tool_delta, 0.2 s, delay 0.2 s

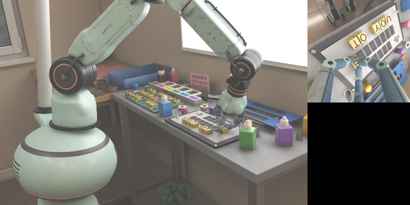R 193 433 1009, -21 89 41, 55 -24 80, 16, tips 0 -20 146, 7 4 142, -18 10 147. Base. Camera 471, -3 31 95, 100 9 0

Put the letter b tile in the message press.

R499500501500500500501t500499500i500500500m499500500
